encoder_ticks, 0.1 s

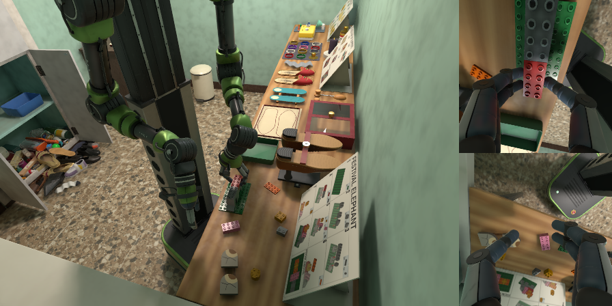R joints -6 -30 118 -32 -62 -126, 322 -248 143, 0 0 -100, -77 64 0, 53, tips 0 -36 145, 12 34 146, -12 34 147. L joints -40 -10 92 30 -95 65, 274 7 63, 11 5 -99, -89 -44 -12, 29, tips 0 21 143, 12 -25 147, -12 -25 147. Torso joints 816. Base. Camera 803 -517 869, -54 52 -66, 74 67 -8
1982,1711,3391,1688,1341,618,53,0,-36,145,12,34,146,-12,34,147,1593,1931,3091,2391,967,2793,29,0,21,143,12,-25,147,-12,-25,147,816,0,0,2048

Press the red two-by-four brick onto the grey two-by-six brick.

1951,1734,3364,1689,1347,616,58,0,-38,145,12,37,146,-12,37,147,1594,1924,3130,2392,939,2808,35,0,24,143,12,-29,147,-12,-29,147,816,0,0,2048
